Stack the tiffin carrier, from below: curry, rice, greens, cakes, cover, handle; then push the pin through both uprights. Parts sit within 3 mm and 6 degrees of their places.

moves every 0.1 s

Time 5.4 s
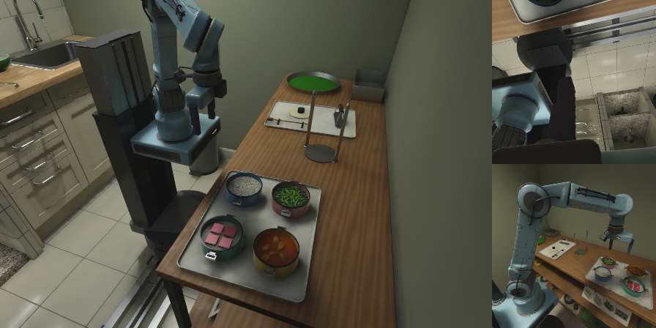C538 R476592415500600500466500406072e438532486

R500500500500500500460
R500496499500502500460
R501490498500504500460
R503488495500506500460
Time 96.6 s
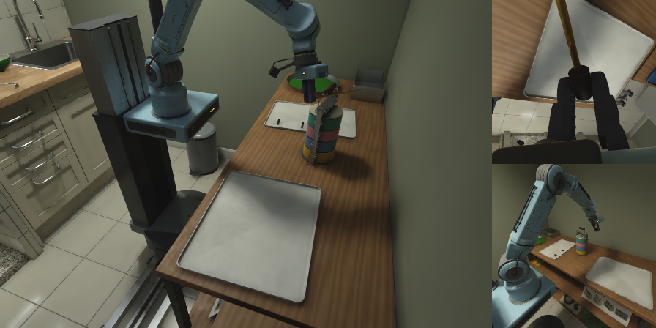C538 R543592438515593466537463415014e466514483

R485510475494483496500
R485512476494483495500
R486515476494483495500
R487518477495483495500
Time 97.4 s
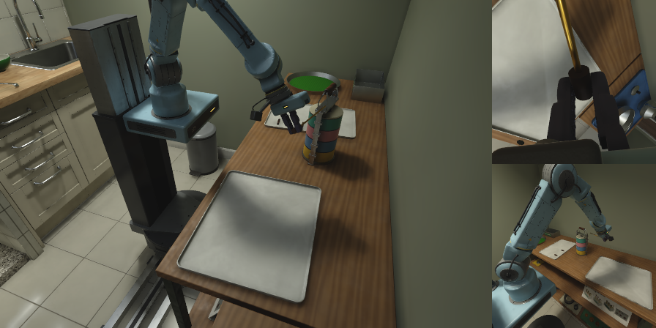C538 R533608420545583468566445449014e453516468

R498515497498493498500
R500508499
R500502499500499499500
hold
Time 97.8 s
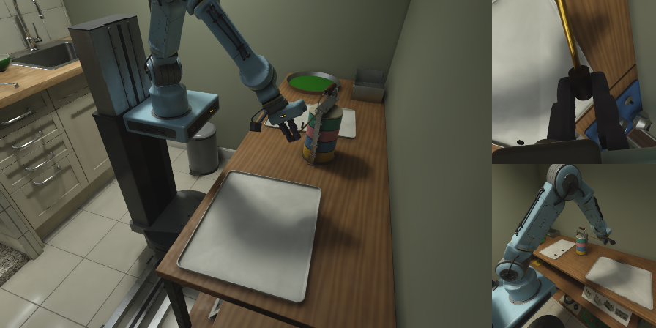C538 R532612419548582469568443455014e453518465

R499500500
R501500501
R503500504
R504500506
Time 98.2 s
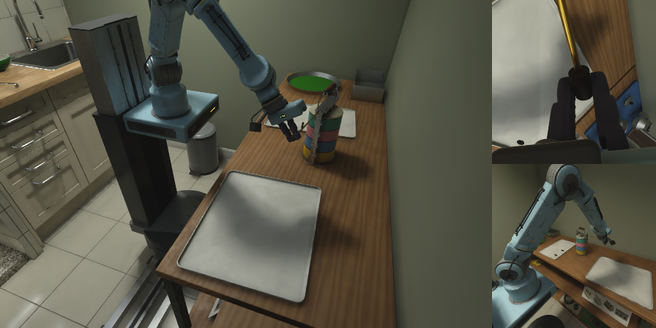C538 R533612420549582470568442455014e453518465

R504500506500500501500
R504499505
R503499505
R503500505
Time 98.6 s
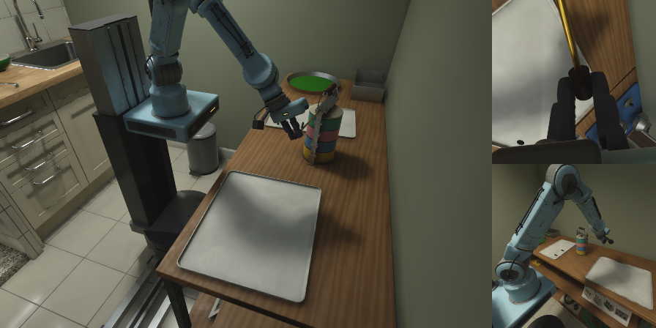C538 R534612422548582470569443455014e455518467

R503500505
R504500505
R504500506
R505500507
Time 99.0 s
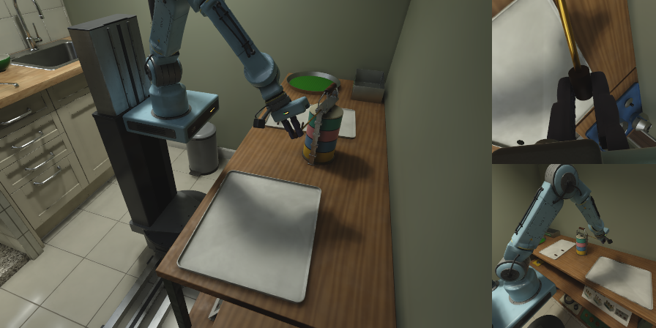C538 R535612423548582469569443455014e456517469

R506500508
R505500508
hold
hold
